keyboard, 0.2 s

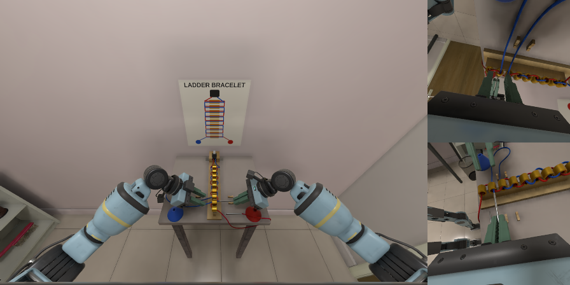R 95 563 295, -70 72 1, 1 0 100, 3. L -46 539 290, 71 71 0, 2 -2 100, 25. Base. Head 0 40. Camera 621, 0 64 77, 100 0 0

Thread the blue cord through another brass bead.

R> d47 r6 w6 e1 l2 x3 L> a16 r14 s8 i2 e3
